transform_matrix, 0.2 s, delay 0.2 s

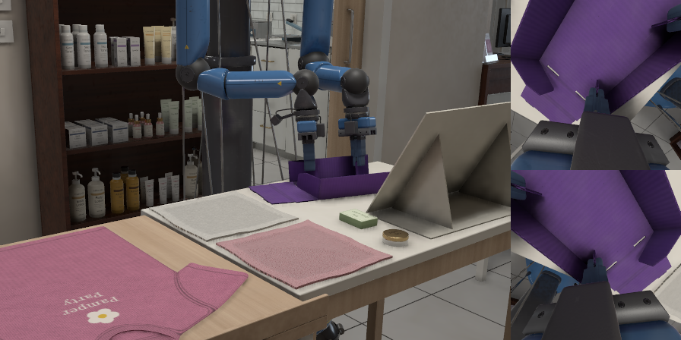R 355 -25 828, 20 -3 -98, 73 -66 17, 2. L 383 127 829, 21 -4 -98, -91 -36 -18, 2. Base. Camera 1690 -1088 1272, -80 53 -26, 55 84 2
right matrix: 0.648 0.735 0.202 0.355 0.754 -0.656 -0.034 -0.025 0.108 0.174 -0.979 0.828; gripper: 0.002
left matrix: 0.346 -0.915 0.209 0.383 -0.931 -0.362 -0.042 0.127 0.114 -0.180 -0.977 0.829; gripper: 0.002
base: 0.000 0.000 0.000

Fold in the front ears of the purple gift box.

right matrix: 0.842 0.500 0.200 0.365 0.516 -0.856 -0.033 -0.040 0.155 0.131 -0.979 0.831; gripper: 0.003
left matrix: 0.615 -0.761 0.205 0.398 -0.773 -0.634 -0.036 0.138 0.157 -0.137 -0.978 0.830; gripper: 0.003
